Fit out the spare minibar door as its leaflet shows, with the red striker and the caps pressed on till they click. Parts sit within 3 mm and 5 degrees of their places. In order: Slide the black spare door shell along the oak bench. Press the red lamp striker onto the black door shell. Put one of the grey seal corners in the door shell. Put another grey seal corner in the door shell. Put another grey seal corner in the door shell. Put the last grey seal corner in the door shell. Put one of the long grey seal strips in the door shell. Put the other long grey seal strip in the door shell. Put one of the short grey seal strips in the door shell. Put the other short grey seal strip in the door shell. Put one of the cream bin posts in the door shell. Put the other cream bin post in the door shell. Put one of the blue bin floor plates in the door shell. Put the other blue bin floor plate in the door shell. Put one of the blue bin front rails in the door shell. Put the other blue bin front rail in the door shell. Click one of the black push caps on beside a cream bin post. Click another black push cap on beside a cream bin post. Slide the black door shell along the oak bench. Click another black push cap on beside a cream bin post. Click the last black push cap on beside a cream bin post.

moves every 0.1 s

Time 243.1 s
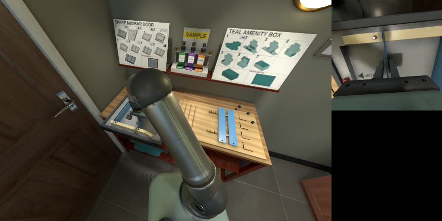C549 R458665363500600500405500532016e492546304

R500501500
hold
R500498500
R500488500
R504479499
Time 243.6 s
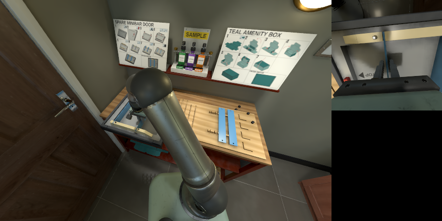C549 R458664363500600500405500532016e492545303

R521480497
R541487496
R554493496
R560497495
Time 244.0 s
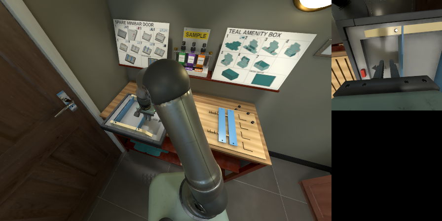C549 R474656362500600501405499532016e502538299

R562499494
R562500494499500500540
R562501495
R562500495
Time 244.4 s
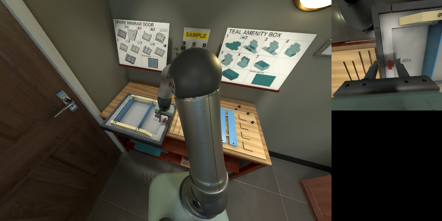C549 R502656359499600500405499532056e515533297

R562500494
R562500494
R562500494
R562500494500499499500
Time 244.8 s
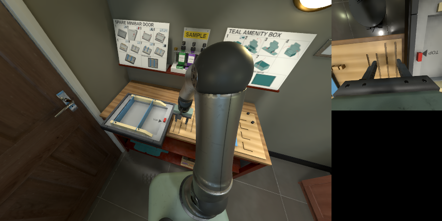C549 R530656356499600500405499532056e526530296

R563500495
R562500495
R562501494
R562501494
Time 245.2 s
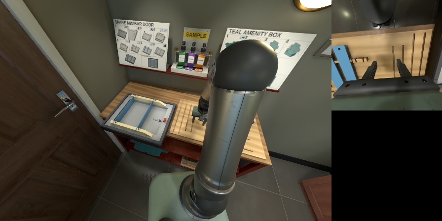C549 R558656354500600500405500531056e536530297

R561502495e519505511
R560504495e520507514
R556506495e522508514
R549507495e521509513
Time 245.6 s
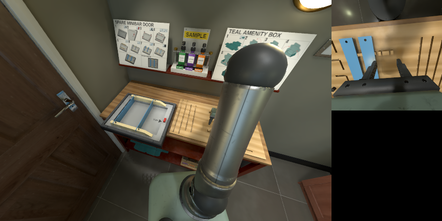C549 R581658352500600500405500531056e546533303

R539508496
R530510497
R518511498
R509510499
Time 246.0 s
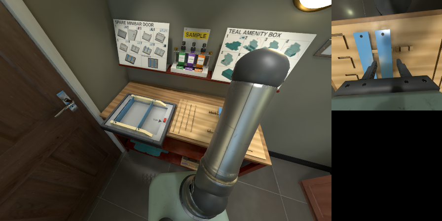C549 R598662350500600500405500531056e553537308

R503505500
hold
R500500500
hold
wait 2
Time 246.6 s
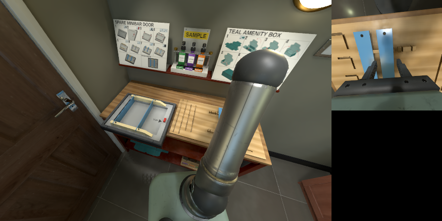C549 R599664350500600500405500531056e554538309

R500509500
R500517501
R500519501
R500516500
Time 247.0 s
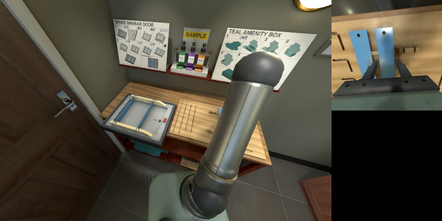C549 R599669350500600500405500531056e556541312

R500511500
R500507500500500500496
hold
R500501500500500500460
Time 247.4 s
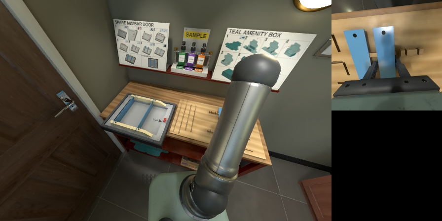C549 R599673350500600500405500531052e557542314

R500500500500500500460
R500500500500500500490
R500500500500500500490
R500500500500500500490
hold
R500499500
R500494500
R499487500
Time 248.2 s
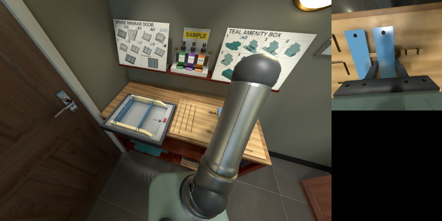C549 R599673350500600499405500531046e557542313

R496479500
R491473501
R475470504
R459472506
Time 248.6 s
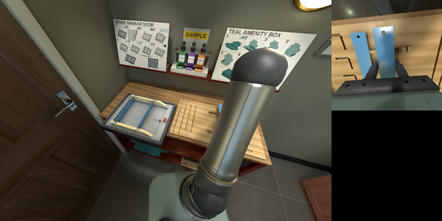C549 R593661351500600500405500531046e550536306

R447477508
R442484508
R440489509
R439493509
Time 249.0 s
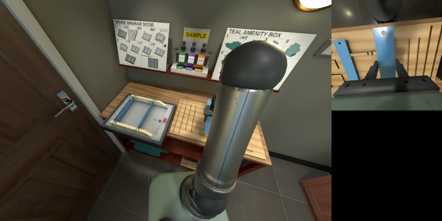C549 R568653355500600500405500531046e538530298

R439495509
R438497509
R438498509
R438499509
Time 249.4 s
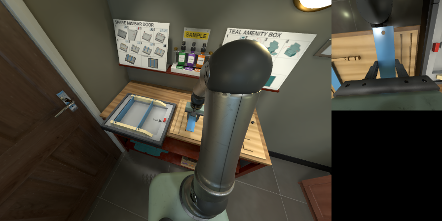C549 R544651358500600499405501531046e530529295

R439500509
R439500509
R438500509
R438500509
